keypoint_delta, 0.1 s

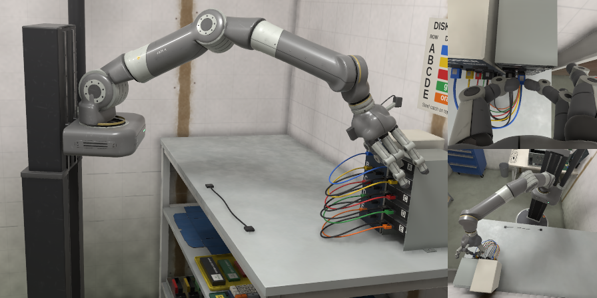R 451 394 1391, 53 84 11, 27 -5 -96, 7, tips 0 -17 158, 30 94 176, 0 13 160, -30 95 176. Base. Camera 613, 1 26 97, 100 -5 0

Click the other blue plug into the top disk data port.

R500499501502500491498501505t500510494i500500500m500486492r500500500 B500500500
